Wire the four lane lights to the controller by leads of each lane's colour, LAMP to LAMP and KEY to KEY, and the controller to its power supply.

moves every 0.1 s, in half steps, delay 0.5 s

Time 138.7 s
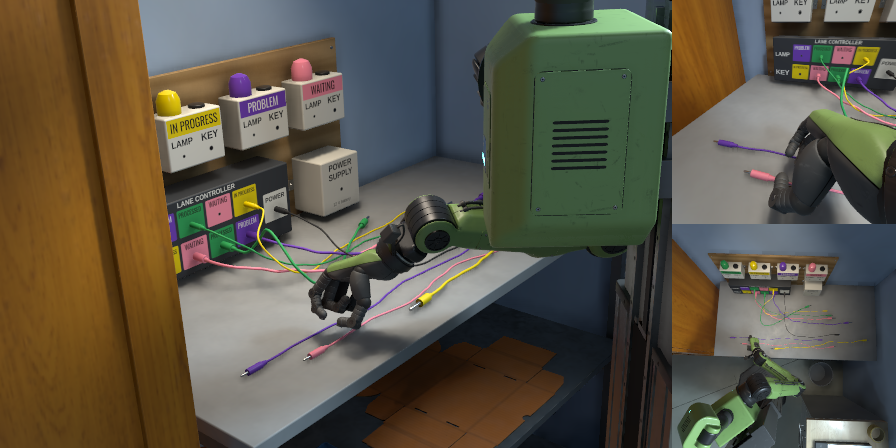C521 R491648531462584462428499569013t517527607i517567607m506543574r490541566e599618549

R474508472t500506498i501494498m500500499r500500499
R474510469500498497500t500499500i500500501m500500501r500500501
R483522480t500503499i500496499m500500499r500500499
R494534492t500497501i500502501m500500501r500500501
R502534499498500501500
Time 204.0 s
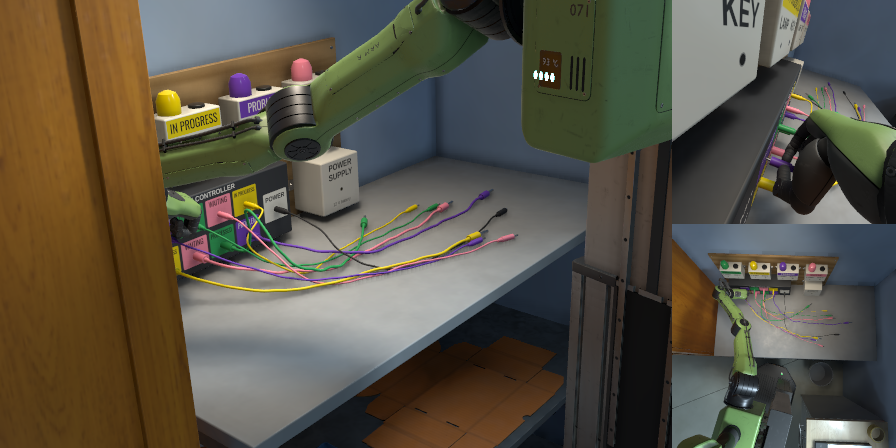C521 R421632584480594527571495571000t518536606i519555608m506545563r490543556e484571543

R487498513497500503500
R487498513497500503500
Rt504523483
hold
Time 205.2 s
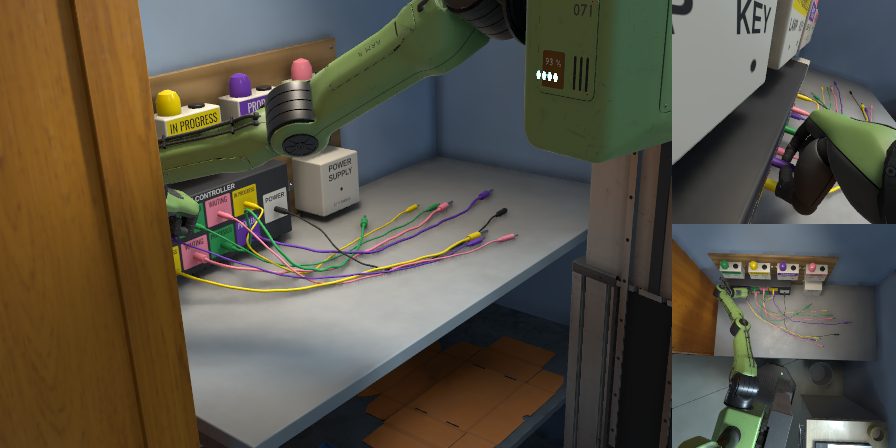C521 R419632585478594525568497573000t516537606i519556609m506545563r490543556e483570543

R527468473510502494500t501494500m500498507r500497506
R528472474510502494500i499506499m500498508r500497507
R525480479508502494500m500500506r500499506
R515490487m500501504
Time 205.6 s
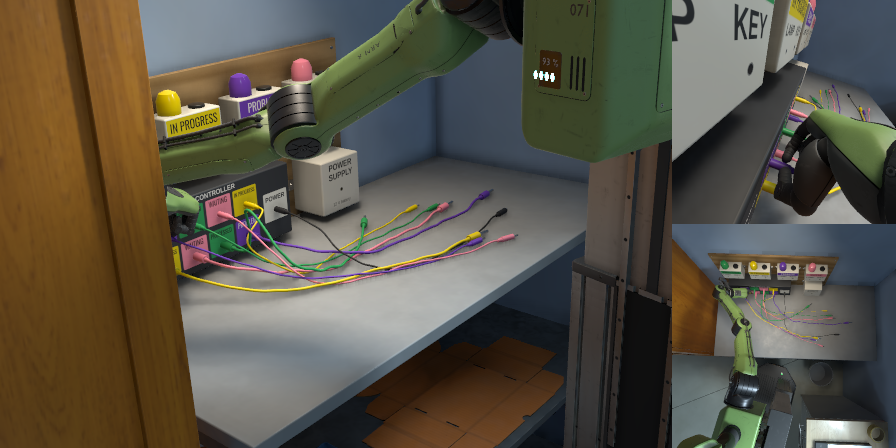C521 R420630584480594527569494573002t516534606i519558609m506545563r490543556e484571544

hold
Rr500500501
Rm500500501
R500498500501498502500t500498500i500502500
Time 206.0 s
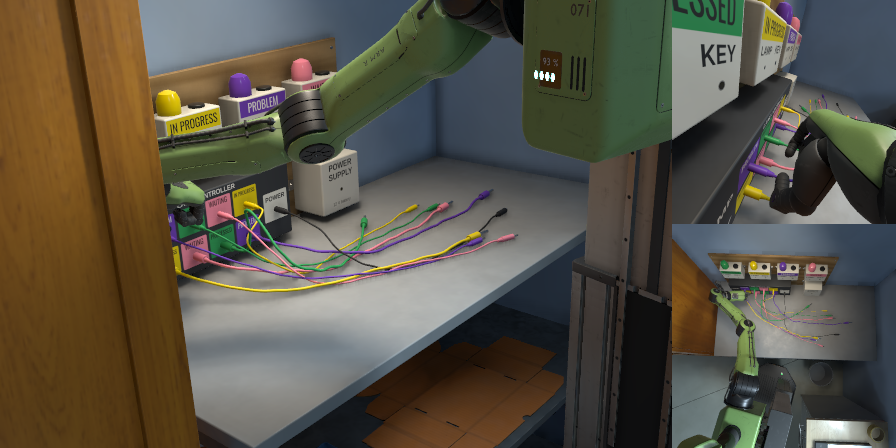C521 R425624580484593533569487571013t517527606i517567608m506543570r490540562e488574547

R503490503506488500500
R504480505510474499500t500498500
R508472504513462494500
R513466503516456491500
R514460498517450486500
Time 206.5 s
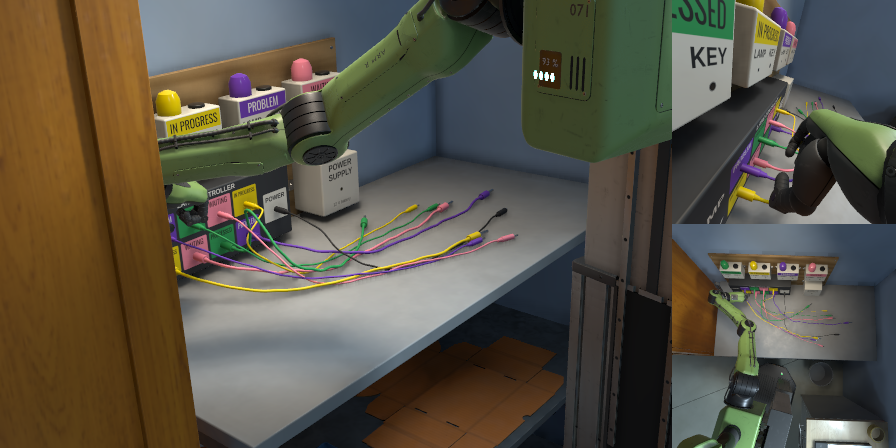C521 R427623579485593535569484571013t517527606i517567608m506544573r490540565e489575548

R515458496519448479500
R515458496521450475500
R515460496521456475500
R515464496519462473500
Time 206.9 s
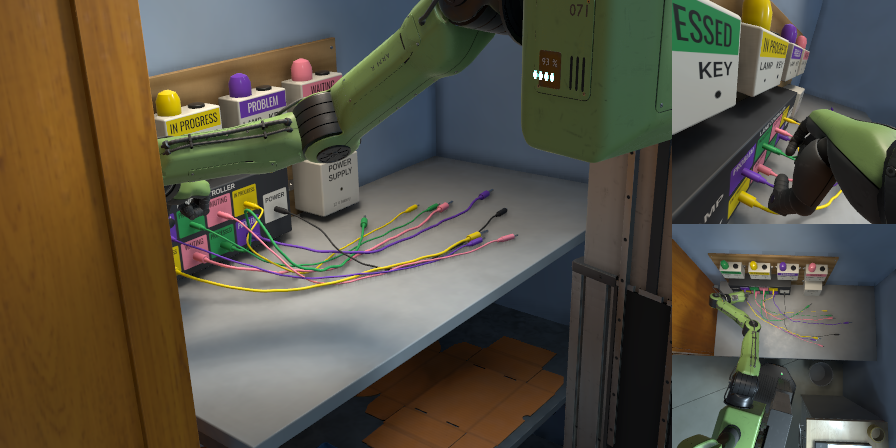C521 R427620579480591538556479580016t517525606i517569608m506544574r490540566e495576555

R512468495519468473500
R509476495516474479500
R506482495513482484500
R503490497507490489500
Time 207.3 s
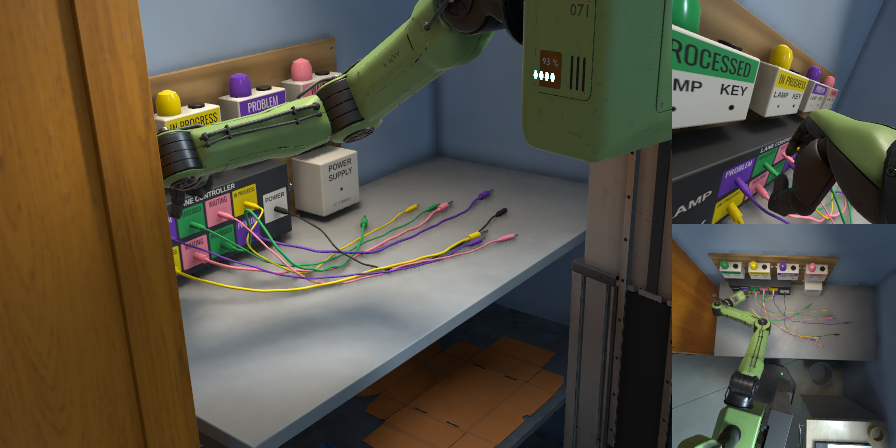C521 R431611579478588542520462590016t517525606i517569608m506544574r490540566e503571567

hold
hold
B500500499
B500500493
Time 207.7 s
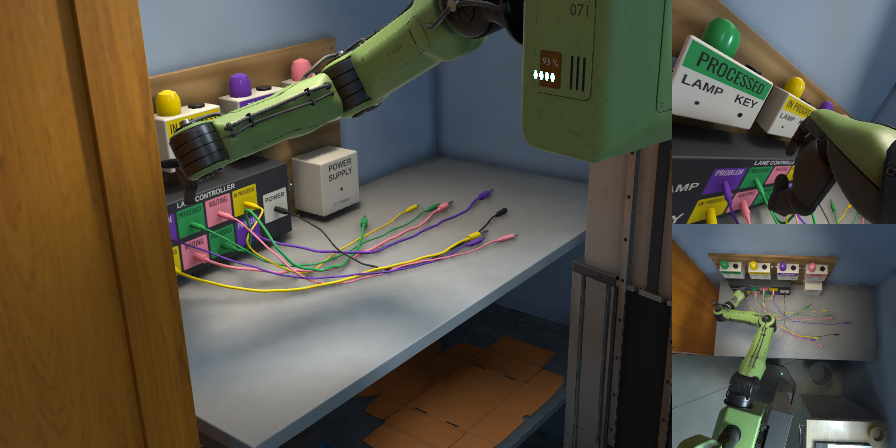C521 R433604578482585549490449585016t517525606i517569608m506544574r490540566e505563574

B500500482
R501500502 B500500467
B500500454
R503500503 B500500444
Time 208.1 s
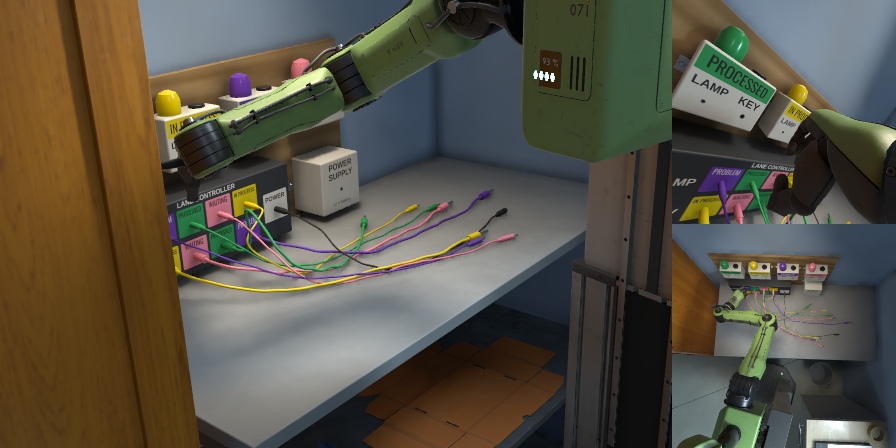C521 R434603578484584551483447583016t517525606i517569608m506544574r490540566e505562575

B500500435
R503500500 B500500428
B500500424
B500500423
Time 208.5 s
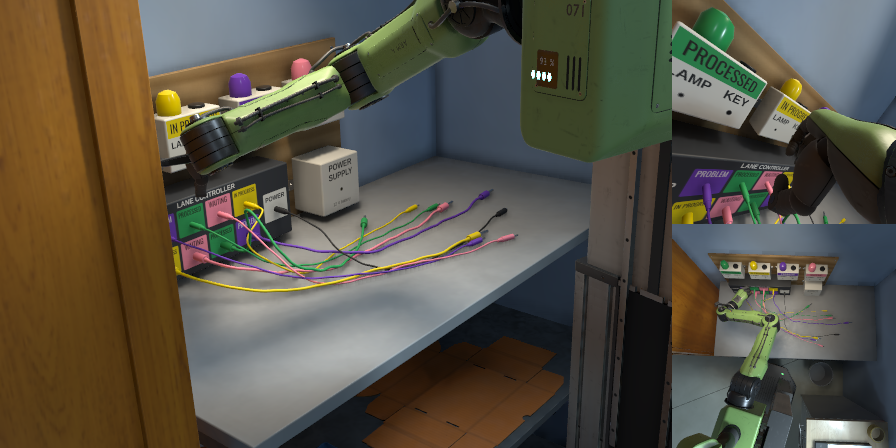C521 R438603585487584552487447584016t517525606i517569608m506544574r490540566e509562579

B500500424
B500500427
B500500433
B500500441
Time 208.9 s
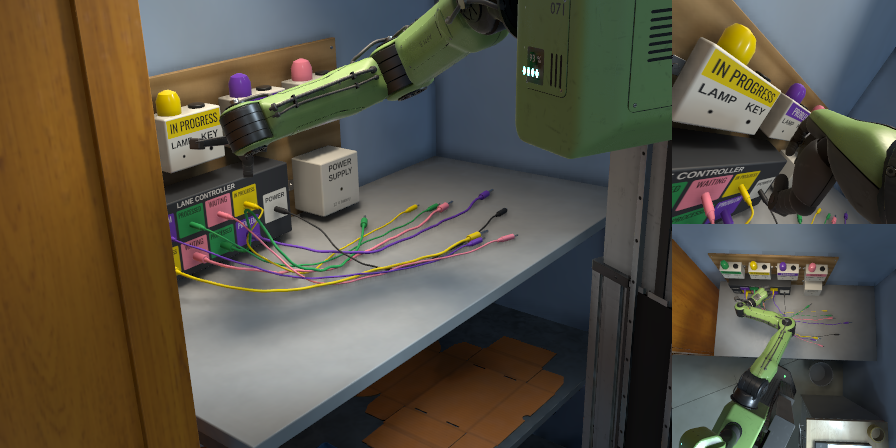C521 R459603611496584554503446584016t517525606i517569608m506544574r490540566e528562592

B500500451
R499498498 B500500463
B500500477
B500500490
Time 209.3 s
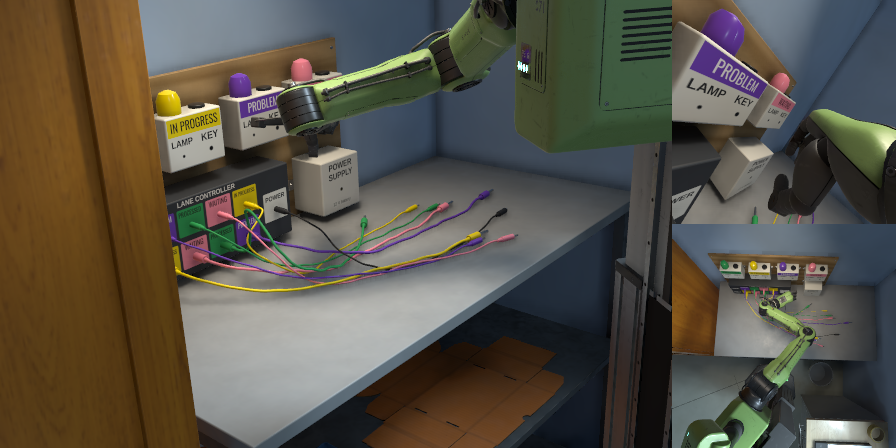C521 R490603637508584553522446582016t517525606i517569608m506544574r490540566e553562602

R497498497
hold
hold
R501500502
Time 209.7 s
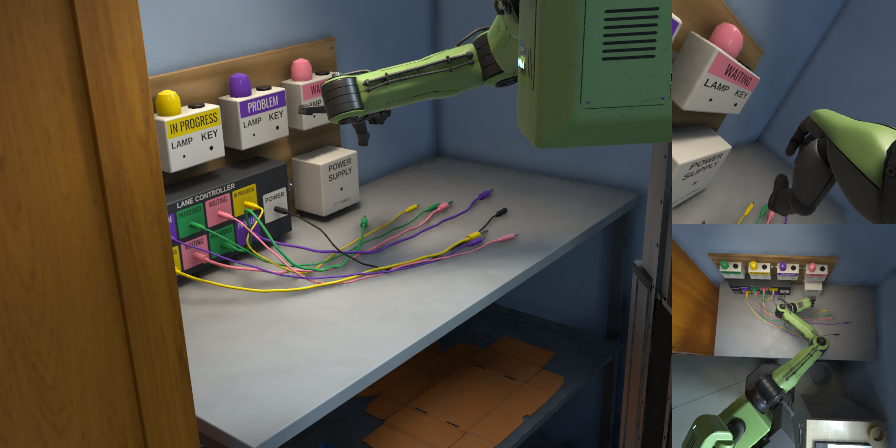C521 R512603648516584551533447578016t517525606i517569608m506544574r490540566e570562606

hold
hold
hold
R497512503495488491500
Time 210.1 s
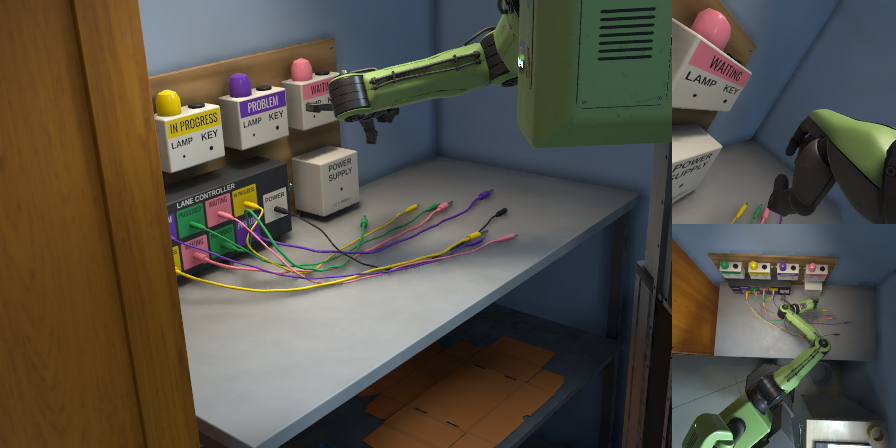C521 R516603650517584551535447577016t517525606i517569608m506544574r490540566e572562606

R494524505490476482500
R492534506488468476500
R491540508488462473500
R491544508487456469500
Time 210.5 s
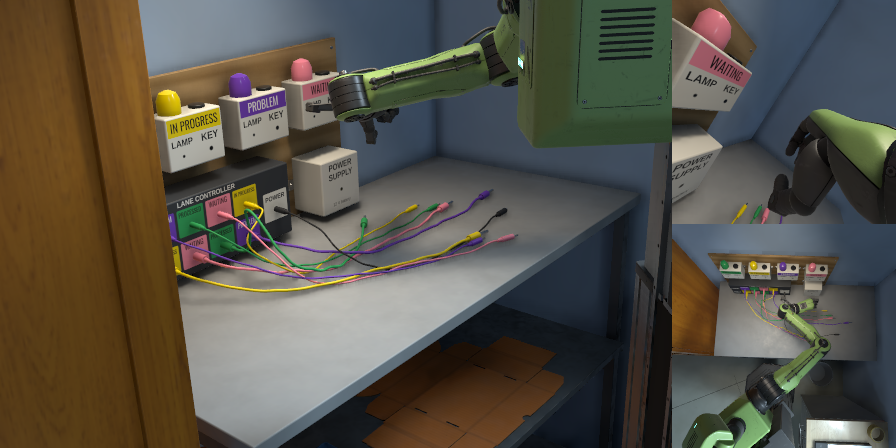C521 R516603650517584551535447577016t517525606i517569608m506544574r490540566e572562606

R489548509486452468500
R489550509486450468500
R488550507487448469500
R488550507488446471500
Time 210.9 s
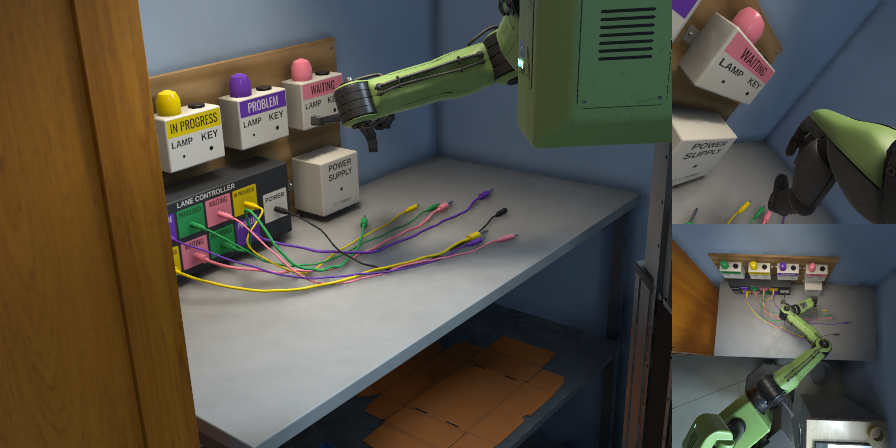C521 R515608651520585548513449585016t517525606i517569608m506544574r490540566e574561607

R489552509488444471500
R488552507488444471500
R488552507490446472500
R488550507492446472500
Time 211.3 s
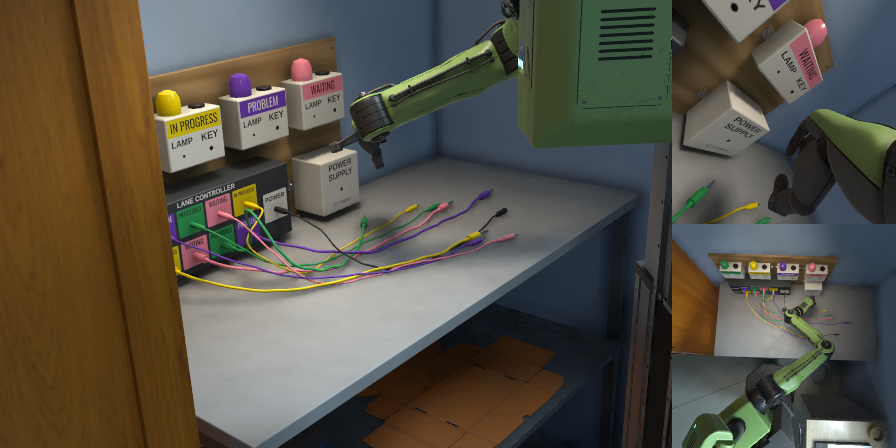C521 R513619654523585548471459586016t517525606i517569608m506544574r490540566e578559607

R489550509495444473500
R489546509499446477500
R490544506500448482500
R490538506504454486500
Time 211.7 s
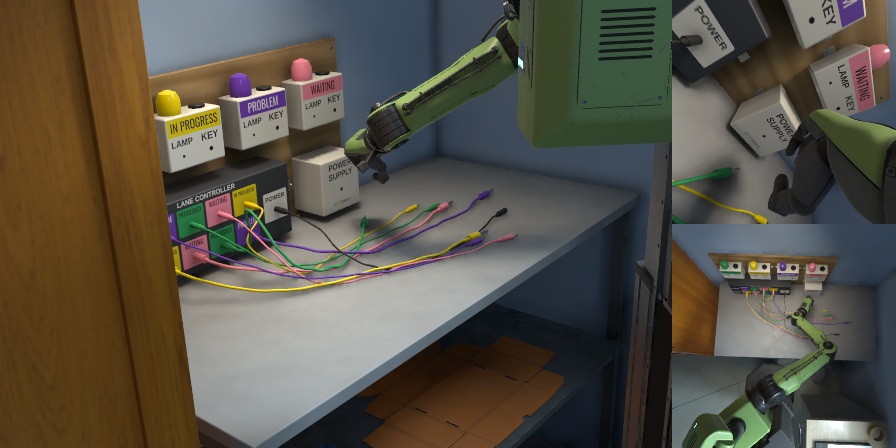C521 R511629656522583551432476569016t517525606i517569608m506544574r490540566e581555608

R491534505505460488500
R493526504506468492500
R494520502505476496500
R497510500503486497500
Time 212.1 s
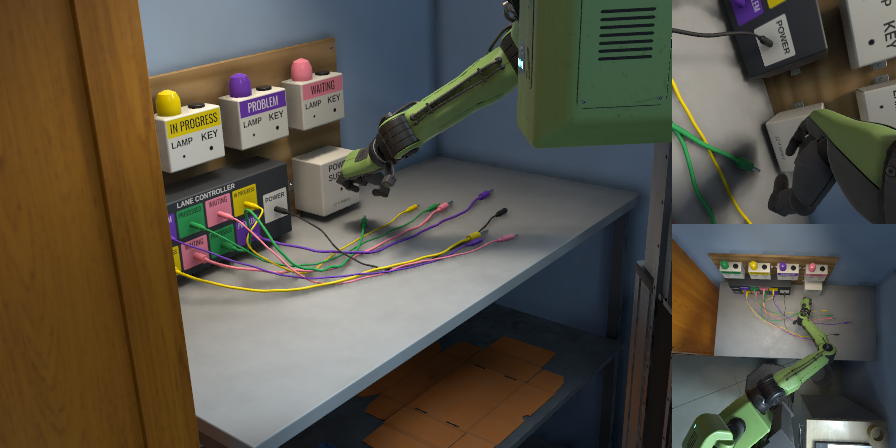C521 R509639657518581556409492542016t517525606i517569608m506544574r490540566e582559606

hold
hold
R500522500t500501500
R500542500498500501500t500504499i500496499m500500499
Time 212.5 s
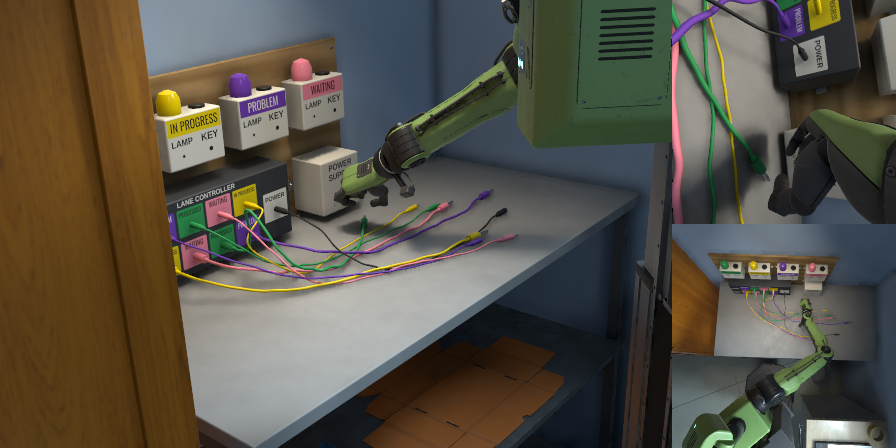C521 R507646659507577563401500511016t517525606i517569608m506544574r490540566e583565604

R500544500t500502500i500498500m499500500
R497530500t501505498i501495498m500500499r500500499
R499522498t500499500i500500501m500500501r500500501
R500514497
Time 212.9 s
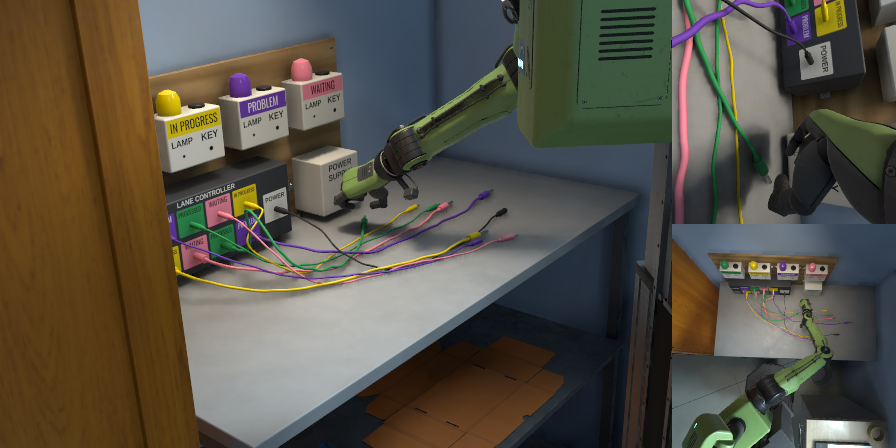C521 R506647659505577564400500507016t517525606i517569608m506544574r490540566e583566603

R500506500t500498501i500501501r500500501
hold
hold
hold
